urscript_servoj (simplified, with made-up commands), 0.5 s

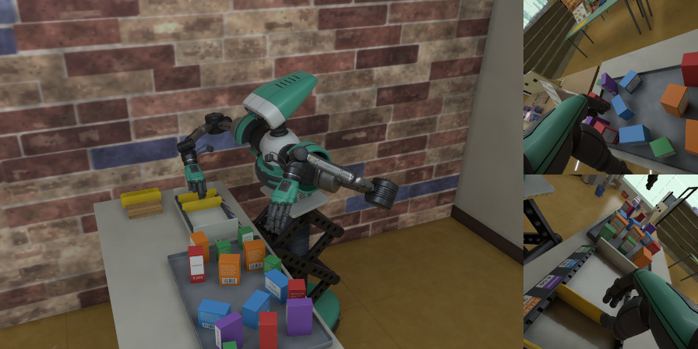R joints 52 81 -46 132 110 -61 -43, 351 -160 923, 0 7 -100, 9 99 7, 15, tips 15 32 124, 23 61 125, 6 61 125, -10 41 59, -22 40 54. L joints 109 117 -60 144 87 -96 53, 299 402 1086, -1 1 -100, -87 -50 0, 96, tips 15 12 123, 21 -106 124, 4 -106 125, -13 -107 122, -28 -104 102. Torso joints 216. Base. Camera 1004 1550 1914, -44 -78 -44, -87 49 0
right: servoj([0.9116, 1.4087, -0.7958, 2.3090, 1.9229, -1.0599, -0.7424])
right: rq_move(216)
right: set_thumb([0.015, 0.032, 0.124])
right: set_index([0.023, 0.061, 0.125])
right: set_middle([0.006, 0.061, 0.125])
right: set_ring([-0.010, 0.041, 0.059])
right: set_little([-0.022, 0.040, 0.054])
left: servoj([1.8968, 2.0468, -1.0507, 2.5069, 1.5251, -1.6685, 0.9203])
left: rq_move(0)
left: set_thumb([0.015, 0.012, 0.123])
left: set_index([0.021, -0.106, 0.124])
left: set_middle([0.004, -0.106, 0.125])
left: set_ring([-0.013, -0.107, 0.122])
left: set_little([-0.028, -0.104, 0.102])
set_torso([0.216])
set_base([0.000, 0.000, 0.0000])

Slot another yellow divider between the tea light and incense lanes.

right: servoj([0.9813, 1.3080, -0.7446, 1.9383, 1.9926, -1.3096, -0.9557])
right: rq_move(214)
right: set_thumb([0.015, 0.031, 0.125])
right: set_index([0.023, 0.062, 0.125])
right: set_middle([0.006, 0.062, 0.125])
right: set_ring([-0.010, 0.040, 0.065])
right: set_little([-0.021, 0.039, 0.060])
